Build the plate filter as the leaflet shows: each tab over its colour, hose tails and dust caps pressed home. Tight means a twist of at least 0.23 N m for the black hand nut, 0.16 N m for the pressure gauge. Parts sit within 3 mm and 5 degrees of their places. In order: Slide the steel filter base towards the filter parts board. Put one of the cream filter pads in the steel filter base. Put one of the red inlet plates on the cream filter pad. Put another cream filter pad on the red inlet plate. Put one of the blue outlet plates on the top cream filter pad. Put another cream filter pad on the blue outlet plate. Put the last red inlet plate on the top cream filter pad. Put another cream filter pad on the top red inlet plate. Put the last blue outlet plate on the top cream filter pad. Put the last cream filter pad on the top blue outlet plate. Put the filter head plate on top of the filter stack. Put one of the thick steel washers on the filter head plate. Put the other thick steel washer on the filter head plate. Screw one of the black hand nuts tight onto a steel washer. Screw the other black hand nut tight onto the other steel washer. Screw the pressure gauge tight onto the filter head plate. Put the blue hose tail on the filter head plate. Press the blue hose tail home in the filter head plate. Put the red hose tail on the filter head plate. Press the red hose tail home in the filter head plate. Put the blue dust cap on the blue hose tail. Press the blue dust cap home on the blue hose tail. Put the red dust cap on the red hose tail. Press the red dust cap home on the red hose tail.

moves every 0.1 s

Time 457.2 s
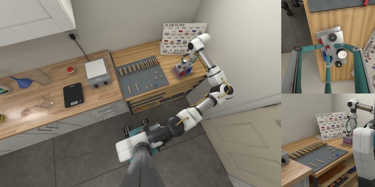C569 R601712401499600501528499596046t500471700i526515699m474515699e620654310

hold
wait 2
Rt500501500
Rt500506500i496497500m504498500
R500499499
Rt500506500i496498500m504498500
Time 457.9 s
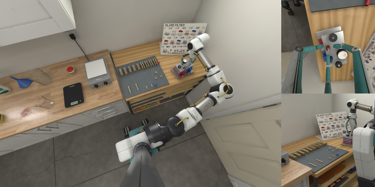C569 R601713401500600500528500596038t500476700i523513699m477513699e619654311

R500498499t500506500i496498500m504498500
Rt500505500i496498500m504498500
Rt500506500i496498500m504498500
Rt500505500i496498500m504498500
Rt500505500i496498500m504498500
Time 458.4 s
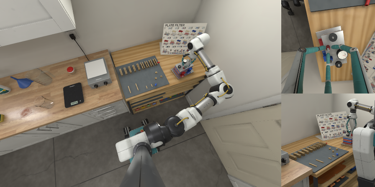C569 R601713401500600500528500596023t500485700i517510699m483510699e619654311

Rt500505500i496498500m504498500
Rt500505500i496498500m504498500
Rt500505500i496497500m503498500
Rt500506500i496497500m503498500
Rt500500499i496497500m503498500
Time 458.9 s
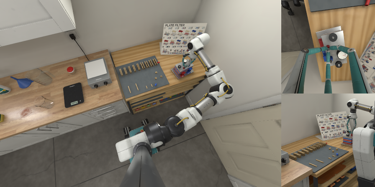C569 R601713401500600500528500596010t500491700i510506699m489507699e619654311

Rt500499499i496498500m503498500
Ri496498500m504498500
Rt500506498i495497498m505497498
Rt500515495i484491493m515491493
Rt500522491i474486486m526486487
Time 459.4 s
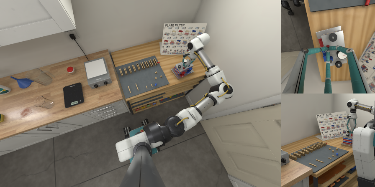C569 R601713401500600500528500596005t500492699i508504699m491505699e619654311

Rt500523490i471484485m528484485
Ri472485485m528484485
hold
Rt500521491
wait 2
R500500499
R500502499t500523490i469484483m532482483
R500504499t500524489i468484482m533482482
R500505499
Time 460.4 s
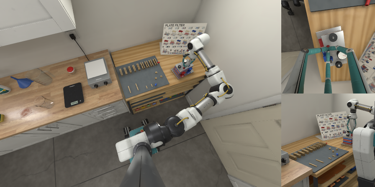C569 R601713401500600500528500596003t500494698i507503698m491505699e619654311

R500507499
R500509499
R500510499
R500512499
R500513499
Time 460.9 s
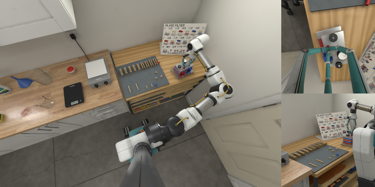C569 R602714402500600501528499596002t500494698i507503698m491505698e620655312

R500515499t500524489i469483483m532482483
R500516500
R501518500
R501519500
R501521500
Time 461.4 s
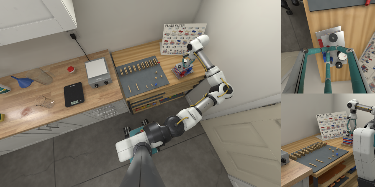C569 R602714403500600502528498596002t500494697i506502697m491504697e621655313

R501501500499500500500
hold
hold
hold
hold
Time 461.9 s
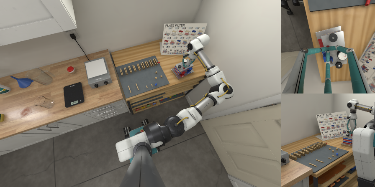C569 R602714402500600501528499596003t500493697i507502697m491504697e621655312

R500502500
R500501499
R500498499499500500500
R500496499
R500494499
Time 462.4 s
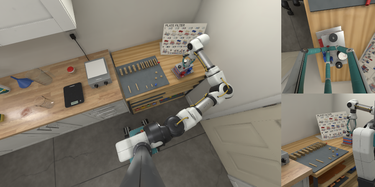C569 R602714402500600500528500596003t500493697i507502697m491504698e620655312

R500494499
R500494499
hold
hold
R499498498
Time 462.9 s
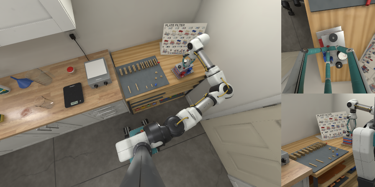C569 R601714401500600499528501596003t500493698i507502698m492504698e619655311

hold
hold
hold
Rt500515494i480490491m520489491
Rt500503499i497498499m504498499
Rt500499500i501500500m499500500
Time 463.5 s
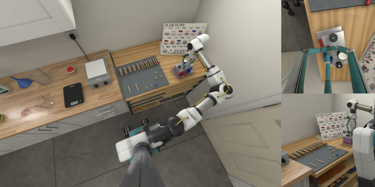C569 R601714401500600500528500596004t500493698i507503698m491505698e619655311

Rt500499500i501501500m499501500
Rt500499500i501501500m499501500
Rt500498500i501501500m498501500
Rt500492500i507505500m493504500
Rt500486501i511508501m489506501
Rt500488501i510507501m492505501
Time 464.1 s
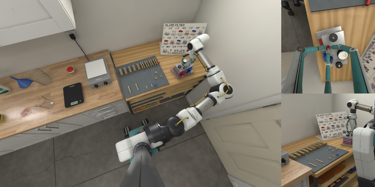C569 R601713401500600500528500596030t500479699i518510699m481510699e619655311

Rm496503501
hold
Rt500499500i501501500m499501500
R499496498
R500490499
R497481498500497500500
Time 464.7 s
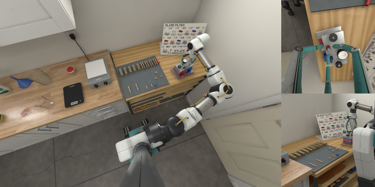C569 R601712401500600500528500596037t500475699i522513699m478512700e619654311

R489472494500492500500
R477469488500483499500
R461472480500473499500
R447480474500465499500
R435491468500459500500
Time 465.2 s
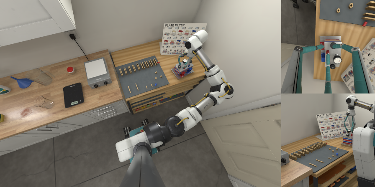C569 R589703395501600500499500600037t500475699i522513699m478513700e619653311

R428501465499455500500
R425508463499454500500
R424513462499455500500
R423516462499456500500
R424518463499457501500e491501514
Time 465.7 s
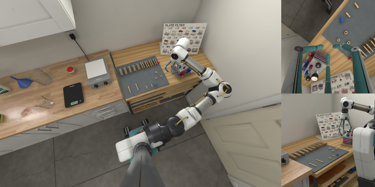C569 R560707382502600501443500582037t500475699i522513699m478513700e618654313

R426523464499459501500e487504517
R431528466499463501500e485505519
R437536468499468501500e486509518
R446538472499475501500
R459535479499483501500
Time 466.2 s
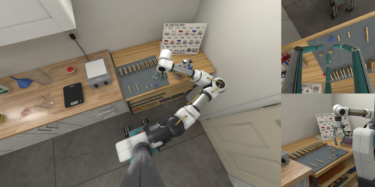C569 R536719370501600500412501548037t500475699i522513699m478513700e612656321

R473525485500489501500
R485514491
hold
hold
R499500499500500500500
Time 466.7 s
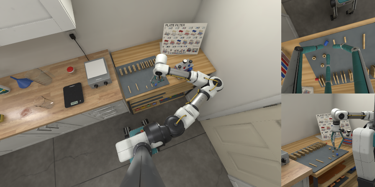C569 R531724367500600500409500542037t500475699i522513699m478513700e610658323

hold
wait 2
Rt500494501i487492501m513492501
hold
Ri487492499m513492499
Rt500499500
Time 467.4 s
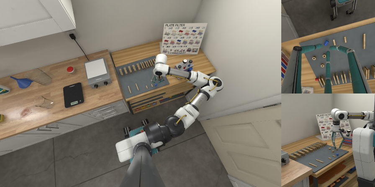C569 R531724368501600500409500542021t500469700i509505700m491505700e610658323

Ri497498499
Rm501500500
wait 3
R499506498
R498514498
R498527498
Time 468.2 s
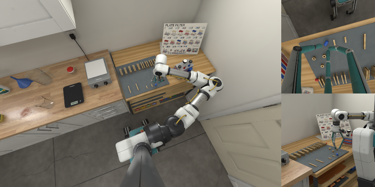C569 R531726368501600500409501542017t500469700i506503699m494503699e610659323

R498536499
R498538499
R499533499
R499523499
R499514499
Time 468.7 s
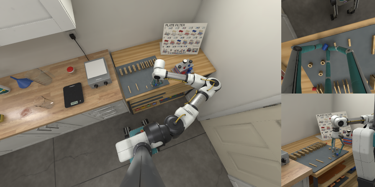C569 R530738367501600500409501542017t500469700i506503699m494503699e610663323

hold
hold
hold
hold
Rt500511499
hold
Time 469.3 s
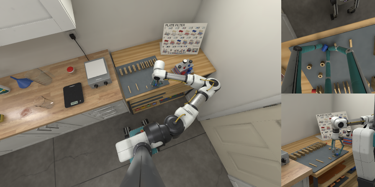C569 R530741368501600500409500542015t500472700i506503699m494503699e610663323

Rt500508500
Rt500505500m501499500
Rt500507500i499499501m501498500
Rt500508499i498498501m502497500
Rt500509498i497497500m502496499
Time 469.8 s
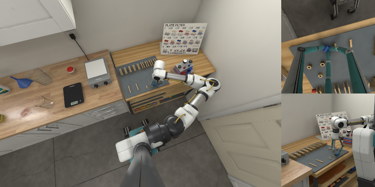C569 R530741368501600500409500542011t500480701i506505701m494505700e610663323

Rt500509497i497495498m503494498
Rt500509496i497494497m503493497
hold
hold
hold
R499494498
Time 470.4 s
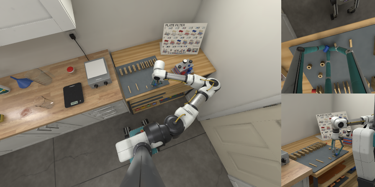C569 R530741368501600500409500542010t500480699i505504700m494504699e610663323

R500487498500499500500
R501470499500498500500
R504455500501496501500
R514443504502492501500
R525438508503489502500
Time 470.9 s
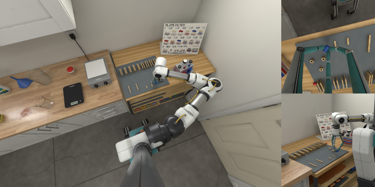C569 R532730368500600501408499539010t500480699i505504700m494504699e611660322

R541441513505487502500
R554446518507485503500
R564451521509484503500
R568454523510484503500
R570455524510484502500
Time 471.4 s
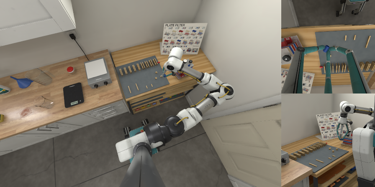C569 R551709376495599510402493520010t500480699i505504700m494504699e622654308

R571456524511484502500
R571457523512483502500
R570459522513484502500
R567464520516484502500
R564471517519485503500e516498455
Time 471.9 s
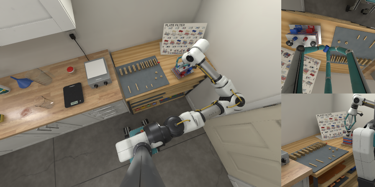C569 R578694387487596523401488497010t500480699i505504700m494504699e629651293

R560482512523486505500e518502440
R556491508528487507500e517506430
R552503503533488509500e515511417
R548511501537489510500
R545517499540491511500
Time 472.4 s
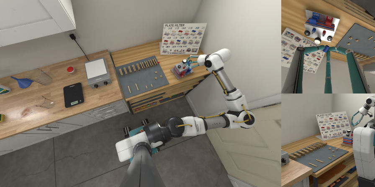C569 R598691393472581552405484474010t500480699i505504700m494504699e634654267

R543521498542492511500
R542523499543493510500e492553442
R540525501542495510500e487572460
R532526506540496509500
R520528513537498508500
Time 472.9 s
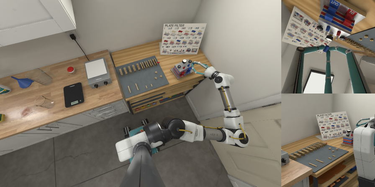C569 R613697396456538582410490457010t500480699i505504700m494504699e632674245

R505528520532498507500
R494528525528499506500
R488523523521499504500
R488517519515500503500
R491508511
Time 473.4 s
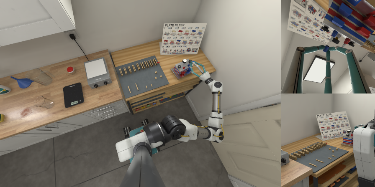C569 R613704403453505588412498453010t500480699i505504700m494504699e621703251

R495503505
hold
hold
hold
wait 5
R498499499501500499500
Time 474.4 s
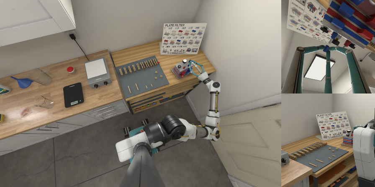C569 R612705406454500589411499454010t500480699i505504700m494504699e620706252

R498501500
R498503500
R499505500
R499506499
R499506499
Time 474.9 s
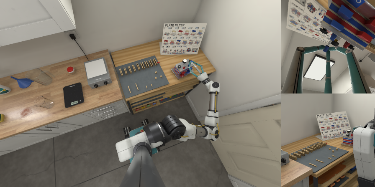C569 R612707406454500589411500454010t500480699i505504700m494504699e619708253

R499506499
R499506499
R499507499
R499507499
R499507499
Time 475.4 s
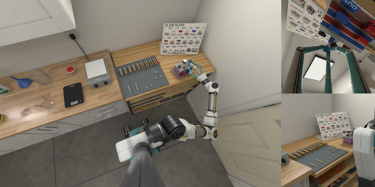C569 R612710406454500589411500454010t500480699i505504700m494504699e618709253

R499506499
R499506499
R499505499
hold
hold
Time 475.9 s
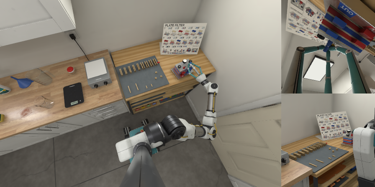C569 R612713406454500589411500454010t500480699i505504700m494504699e617711253

hold
hold
Rt500488500i504500500m497500500
Ri506500500m496501500
Rt500488500i507501500m495501501
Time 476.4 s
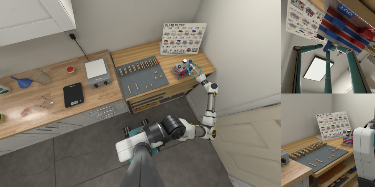C569 R612713406454500589411500454021t500469699i509504700m491505699e617711253

Rt500497500m497501500
Rt500502500i499500500m501500500
Rt500504500i496499500m503499500
hold
hold
hold
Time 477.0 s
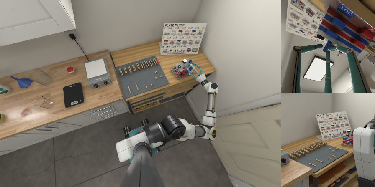C569 R612713406454500589411500454019t500471699i509505700m492505700e617711253

R498497498t500507501i512507500m489507500
R497495498499500499500t500501501i517510500m484510500
R497491497495500496500t500498500m485509499
R496488497490500492500i510506500
R497486498485499488500i508504501
